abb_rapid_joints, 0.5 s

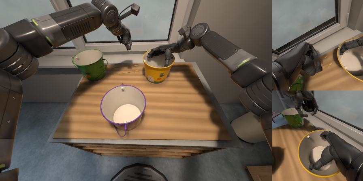R joints 104 16 -78 43 121 -66 -10, 696 -19 123, -37 44 -82, 76 65 0, 96, tips 13 -13 120, 21 120 113, 4 121 114, -12 124 110, -28 117 92. L joints 124 27 -101 66 87 -58 52, 744 131 184, 2 -24 -97, -100 -8 0, 10, tips 17 -29 106, 18 -65 108, 6 -43 74, -10 -40 66, -21 -39 60. Torso joints 107. Base. Head 9 34. Camera 230 13 462, 61 12 -78, 14 -99 -4
T_ROB_R: MoveAbsJ [104.2,16.3,-78.4,43.1,120.7,-65.9,-9.5], vmax, fine, tool0;
T_ROB_R: g_MoveTo 96.0;
T_ROB_R: Set_thumb [13.0,-12.5,120.0];
T_ROB_R: Set_index [20.6,120.4,113.4];
T_ROB_R: Set_middle [4.5,121.3,114.4];
T_ROB_R: Set_ring [-12.4,124.0,109.8];
T_ROB_R: Set_little [-28.2,117.2,92.2];
T_ROB_L: MoveAbsJ [124.1,27.0,-100.7,66.1,86.7,-58.5,52.3], vmax, fine, tool0;
T_ROB_L: g_MoveTo 9.8;
T_ROB_L: Set_thumb [17.2,-29.3,106.4];
T_ROB_L: Set_index [17.8,-64.9,107.9];
T_ROB_L: Set_middle [5.8,-43.4,73.6];
T_ROB_L: Set_ring [-9.6,-40.4,65.8];
T_ROB_L: Set_little [-20.9,-39.2,59.8];
Set_torso [106.6];
Set_base [0.0,0.0,0.0];
Set_head [8.5,34.4];

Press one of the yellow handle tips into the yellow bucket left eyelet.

T_ROB_R: MoveAbsJ [103.8,16.4,-78.3,43.3,120.6,-65.5,-9.7], vmax, fine, tool0;
T_ROB_R: Set_thumb [15.3,-29.2,112.7];
T_ROB_R: Set_index [20.6,122.2,112.9];
T_ROB_R: Set_middle [4.5,124.3,113.4];
T_ROB_R: Set_ring [-12.7,125.4,109.0];
T_ROB_R: Set_little [-29.5,121.9,87.5];
T_ROB_L: MoveAbsJ [124.1,27.0,-100.7,66.1,86.7,-58.5,52.2], vmax, fine, tool0;
T_ROB_L: Set_thumb [17.2,-29.8,106.7];
T_ROB_L: Set_index [17.8,-64.7,107.9];
T_ROB_L: Set_middle [5.8,-43.5,73.9];
T_ROB_L: Set_ring [-9.7,-40.3,65.7];
T_ROB_L: Set_little [-20.7,-39.2,59.9];
Set_base [0.1,-0.1,0.0];
